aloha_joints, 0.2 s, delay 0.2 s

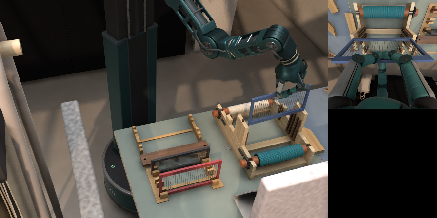R joints -2 51 78 24 -95 158, 641 75 311, -4 6 -100, -81 -58 0, 3, tips 0 -7 151, 6 3 151, -14 8 153. Torso joints 778. Base. Camera 1128 -937 1238, -53 49 -70, 67 75 2
[-0.038, 0.887, 1.359, 0.415, -1.651, 2.750, 0.02, 0.000, -0.007, 0.151, 0.006, 0.003, 0.151, -0.014, 0.008, 0.153, 0.778, 0.000, 0.000, 0.000]

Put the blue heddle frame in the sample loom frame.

[-0.064, 0.889, 1.309, 0.367, -1.627, 2.737, 0.01, 0.000, 0.006, 0.144, -0.012, -0.006, 0.139, 0.007, -0.004, 0.140, 0.778, 0.000, 0.000, 0.000]
